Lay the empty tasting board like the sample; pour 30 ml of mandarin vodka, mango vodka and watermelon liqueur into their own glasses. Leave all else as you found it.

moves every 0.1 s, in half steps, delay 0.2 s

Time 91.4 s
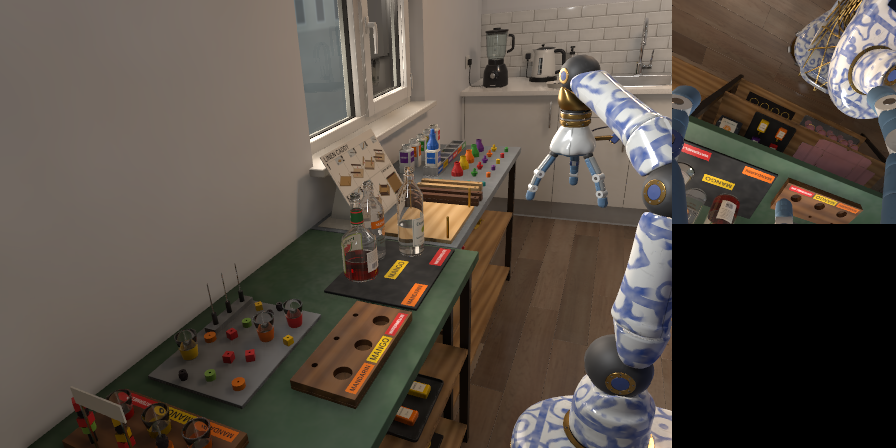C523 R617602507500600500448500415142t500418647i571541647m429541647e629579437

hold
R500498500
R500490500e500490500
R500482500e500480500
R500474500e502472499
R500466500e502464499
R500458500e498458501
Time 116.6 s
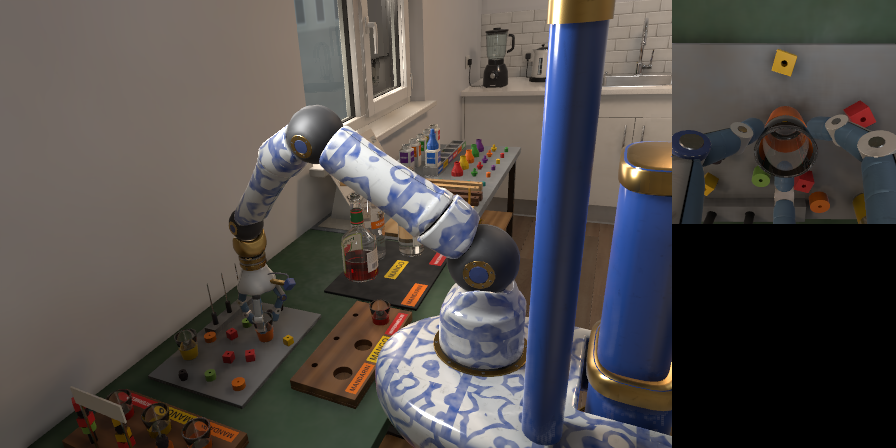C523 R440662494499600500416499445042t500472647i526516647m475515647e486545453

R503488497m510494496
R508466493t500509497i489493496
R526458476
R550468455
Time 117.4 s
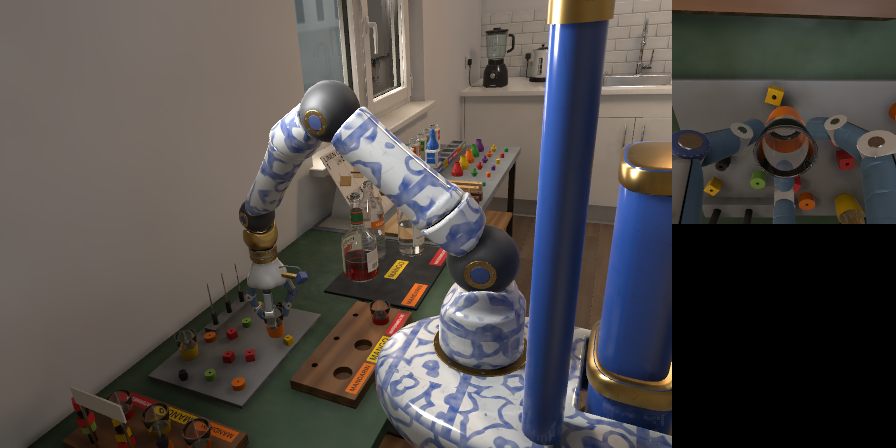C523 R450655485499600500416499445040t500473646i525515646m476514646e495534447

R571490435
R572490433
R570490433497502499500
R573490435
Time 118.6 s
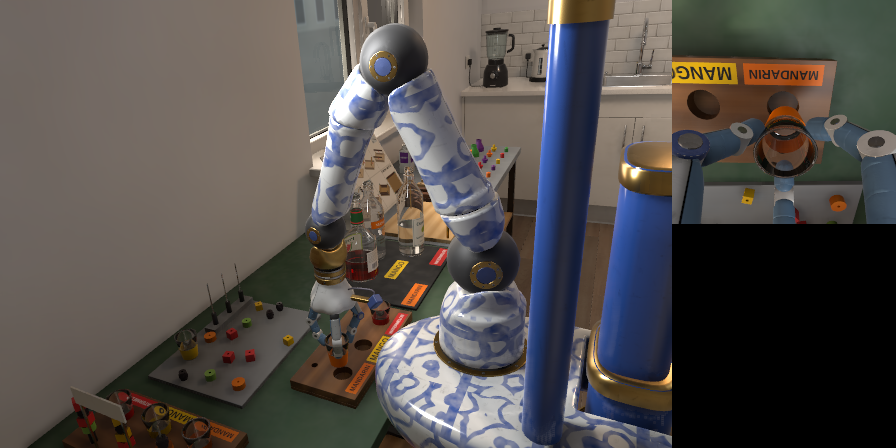C523 R485652454499600500416499446040t500473646i525515646m476514646e518517434

R506524500
R506530500
R504532501
R502528499
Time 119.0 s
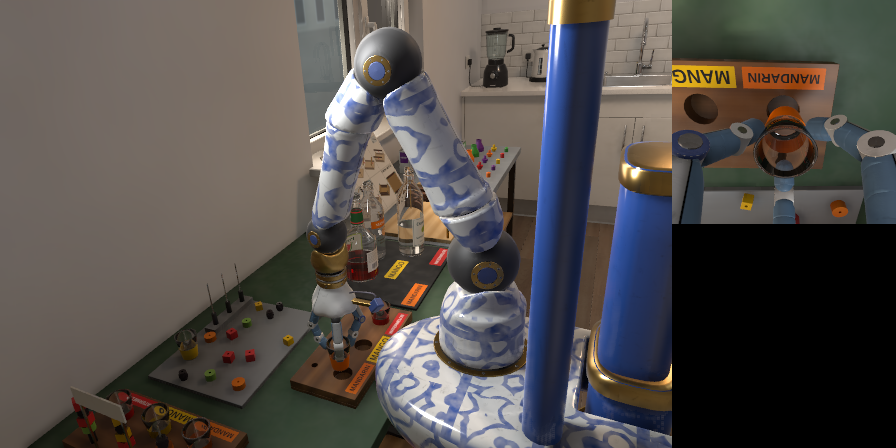C523 R486655454500600500416500446040t500473646i525515646m476514646e515519434

R502522499
R502516499
R500510500
hold
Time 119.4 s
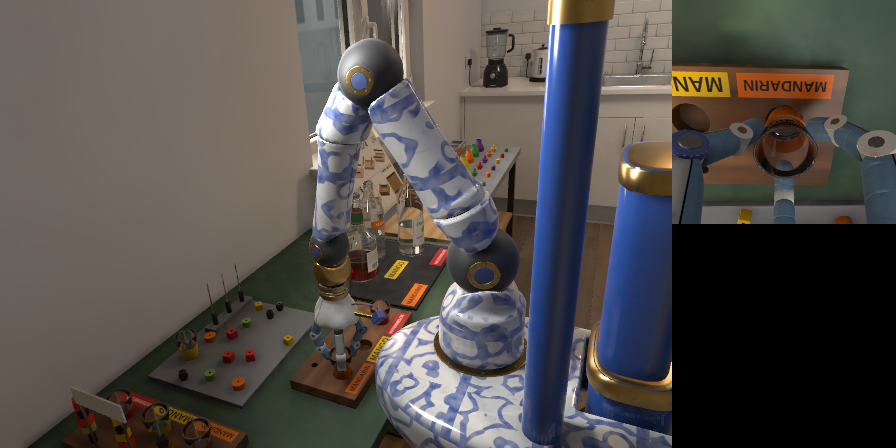C523 R486661454500600500416499446040t500473646i525515646m476514646e509522438

R500500500
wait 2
R500500500t500504498i495496498m505497498
Rt500501500i499500500m501500500
Rt500499500i501501500m499500500
Rt500498500i501501500m499501500
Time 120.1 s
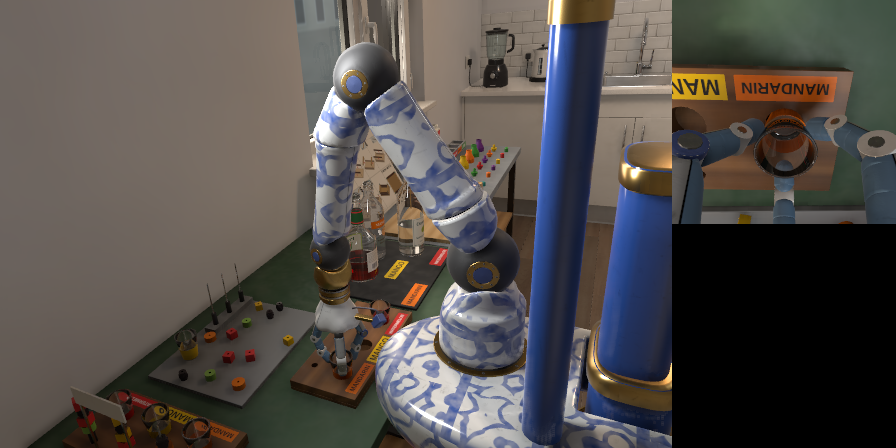C523 R486663454499600500416499446041t500473646i525515646m475514646e508523439

Rt500498500i502501500m498501500
Rt500497500i502501500m498501500
Rt500491500i507504500m493504500
Ri506503500
Rt500494500
hold
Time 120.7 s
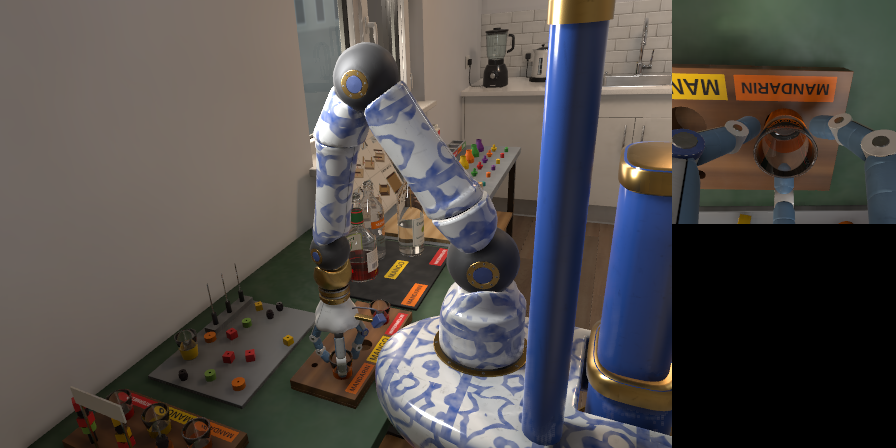C523 R486663454499600500416499446050t500467647i529517647m472516646e508523439

Rt500499500m499501500
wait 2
R500498500
R500496500
R500494500
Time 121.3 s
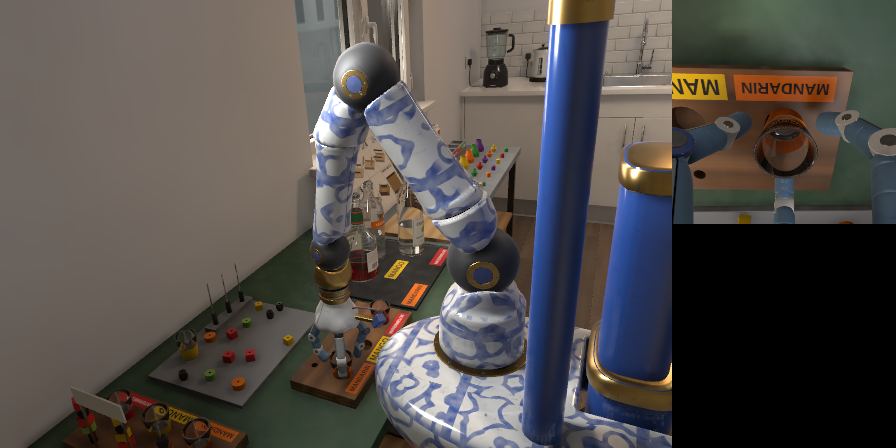C523 R486663454499600500416499446061t500461647i533519647m467520646e508523439

R500480500
R498458501
R477452508
R441464520
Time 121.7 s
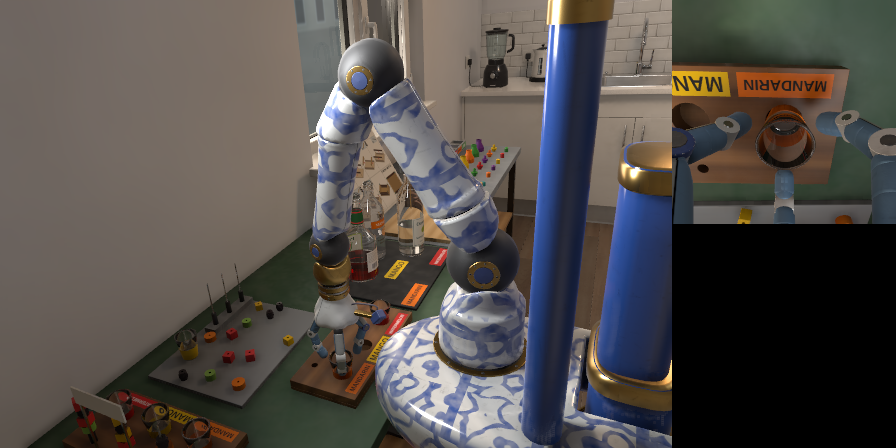C523 R486659454499600500416499446061t500461647i533519647m467520646e510521437

R413478530
R406488533
R407492532500498500500
R406494533
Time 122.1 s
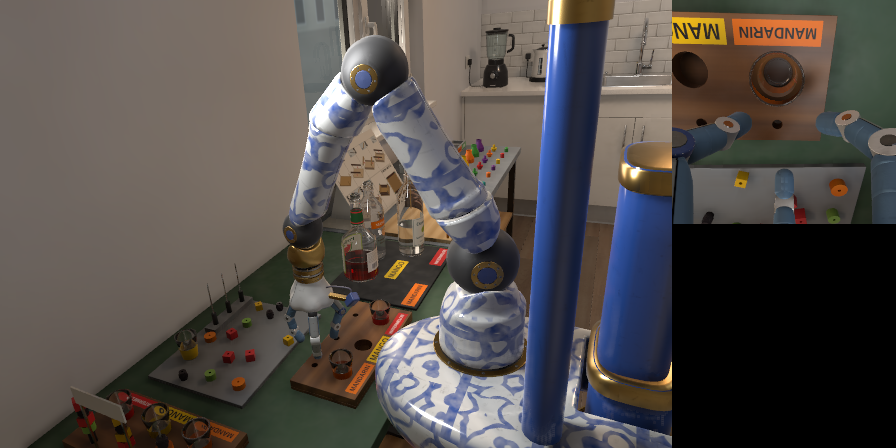C523 R472652459500600500416500446061t500461647i533519647m467520646e511520434

R406496533
R406496533e449538505
R406494533
R407494532503498501500
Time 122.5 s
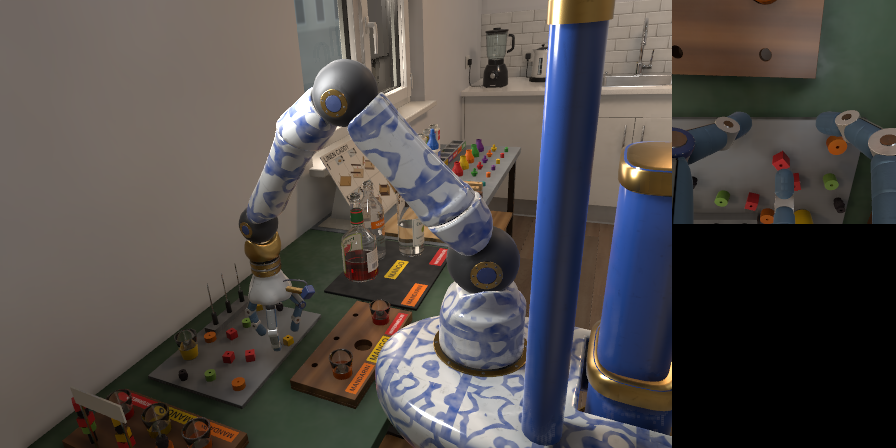C523 R451651465501600499416500445061t500461647i533519647m467520646e500527436

R407496532
R407496532
R406496533
R405494531
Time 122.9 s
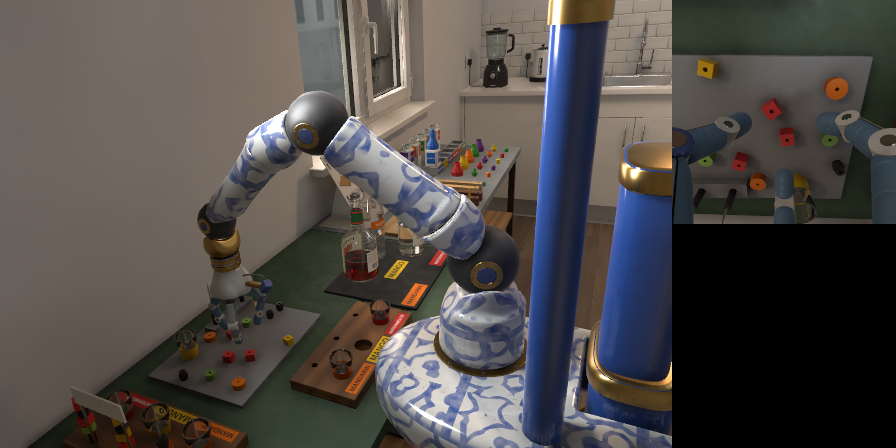C523 R430650472501600500417501445061t500461647i533519647m467520646e488538439

R405494531
R406496533
R413498530
R429498522
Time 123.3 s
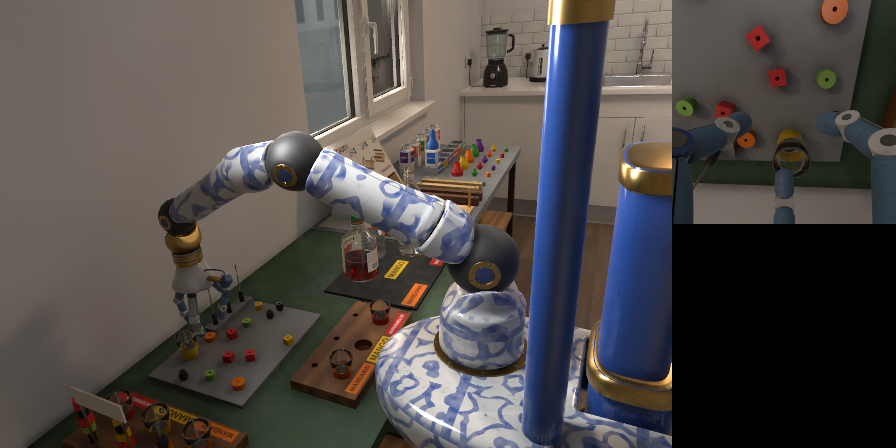C523 R409649479501600500417501445061t500461647i533519647m467520646e478553444

R452498515501498502500
hold
hold
hold
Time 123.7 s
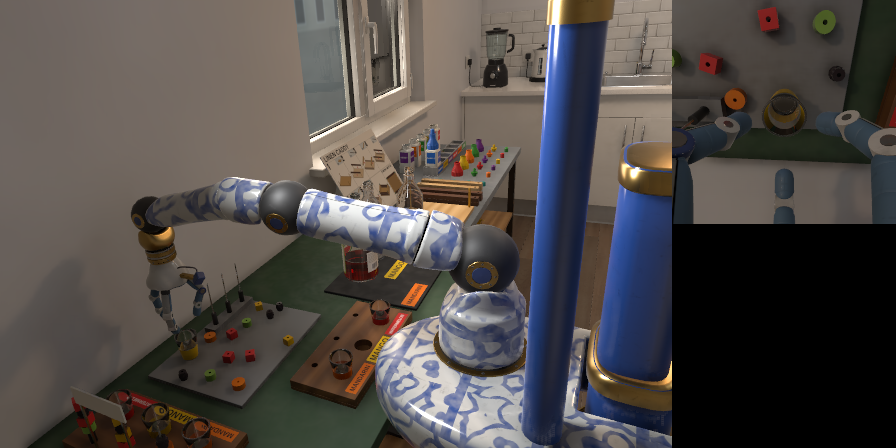C523 R396649483501600500417501444061t500461647i533519647m467520646e470576452

hold
R502516499
R503532497
R503540497
